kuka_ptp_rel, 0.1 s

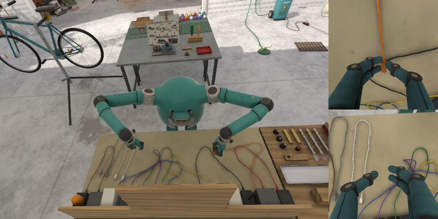R joints 118 92 -98 117 117 -86 -46, 367 -307 994, -22 6 -97, 1 100 6, 22, tips 0 -20 146, 12 19 147, -12 19 146. L joints 92 85 -79 129 96 -72 -105, 369 234 906, -2 -11 -99, 98 20 -4, 5, tips 0 12 145, 12 -9 146, -12 -11 147. Torso joints 449. Base. Camera 974 -5 2038, -67 -9 -74, -2 99 -10

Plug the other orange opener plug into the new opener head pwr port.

R: PTP_REL {A1 -0.12, A2 -0.04, A3 -0.08, A4 -0.05, A5 -0.03, A6 0.09, A7 -0.08}
R: GRIP(21.8)
L: PTP_REL {A1 2.79, A2 -3.08, A3 -0.29, A4 -2.76, A5 1.24, A6 -1.16, A7 6.76}
L: GRIP(0.0)
